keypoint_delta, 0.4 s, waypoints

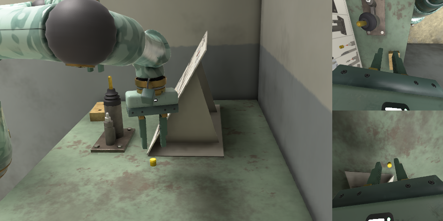R -44 321 742, -1 100 -1, -98 -1 -20, 32. L -219 196 1027, 0 100 -1, -95 0 32, 25. Base. Camera 400, -1 31 95, 100 5 0

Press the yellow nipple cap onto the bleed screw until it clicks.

R491526525503499495501499509 L510482585496499487501500514 B500500500
